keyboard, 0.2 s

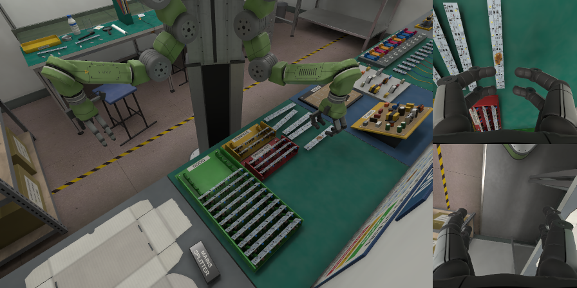R -478 583 607, 0 100 0, 78 0 -62, 126, tips 18 -74 147, 18 74 147, -18 74 147, -18 -74 147. L 416 662 660, 2 100 -5, 58 -5 -81, 28, tips 18 22 130, 18 -21 130, -18 -22 130, -18 22 131. Base. Camera 736, -3 74 67, 100 4 0

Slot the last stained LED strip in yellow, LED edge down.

L> d19 f18 w20 i2 j2
